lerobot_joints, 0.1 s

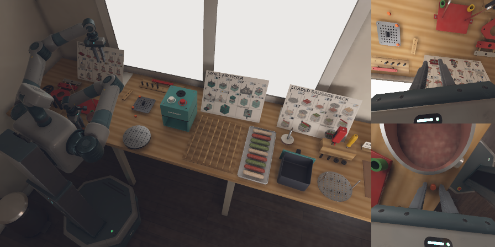R joints 95 -20 -110 108 -93 68 8, 301 205 17, 0 0 -100, -86 -50 0, 36. L joints 108 34 -90 75 102 -103 -112, 693 258 318, 0 0 -100, -43 90 0, 31. Torso joints 667. Base. Camera -285 -1028 1446, 53 34 -78, 50 -87 -4
{"right_j1.pos": 94.9, "right_j2.pos": -20.0, "right_j3.pos": -110.0, "right_j4.pos": 108.1, "right_j5.pos": -92.5, "right_j6.pos": 68.0, "right_j7.pos": 7.7, "right_grip.pos": 28, "left_j1.pos": 107.9, "left_j2.pos": 34.0, "left_j3.pos": -90.4, "left_j4.pos": 74.9, "left_j5.pos": 102.2, "left_j6.pos": -103.0, "left_j7.pos": -112.2, "left_grip.pos": 24, "t1.pos": 667.4, "forward.pos": 0.0, "left.pos": 0.0, "turn_left.pos": 0.0}

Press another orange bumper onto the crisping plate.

{"right_j1.pos": 95.2, "right_j2.pos": -20.0, "right_j3.pos": -109.8, "right_j4.pos": 108.1, "right_j5.pos": -92.3, "right_j6.pos": 68.0, "right_j7.pos": 7.7, "right_grip.pos": 28, "left_j1.pos": 108.1, "left_j2.pos": 33.9, "left_j3.pos": -90.3, "left_j4.pos": 74.7, "left_j5.pos": 102.3, "left_j6.pos": -103.3, "left_j7.pos": -112.3, "left_grip.pos": 24, "t1.pos": 664.2, "forward.pos": 0.1, "left.pos": -0.2, "turn_left.pos": 0.0}
